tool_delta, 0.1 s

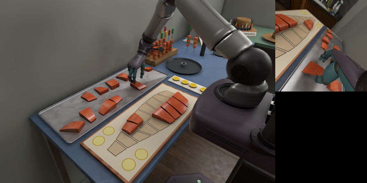R 12 511 854, 1 100 0, -63 0 -78, 55, tips 15 12 124, 24 82 126, 6 82 125, -10 40 66, -21 39 60. Base. Camera 571, 1 57 82, 100 -2 0

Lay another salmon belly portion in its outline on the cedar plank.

R498499504500499500499t500500500i500500499m500500500r500500500l500500500 B500500500
